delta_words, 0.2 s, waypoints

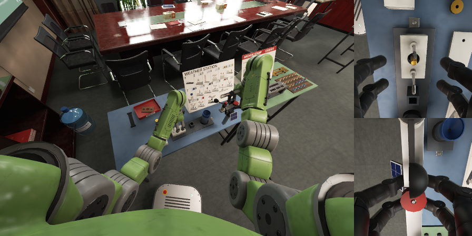R 341 535 457, 0 100 -1, -42 1 91, 16, tips 18 -15 145, 18 17 145, -18 17 145, -18 -16 145. L -2 679 409, 0 100 0, -41 0 91, 72, tips 18 44 146, 18 -44 147, -18 -44 146, -18 43 146. Base. Camera 808, 0 83 56, 100 0 0

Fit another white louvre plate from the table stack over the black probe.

R up 1 tipaway 0 close 15t500538473i501447454m501448459r501551456 L left 35 down 5 near 25 tipaway 0 open 1t500500500i500500500m500500500r500500500
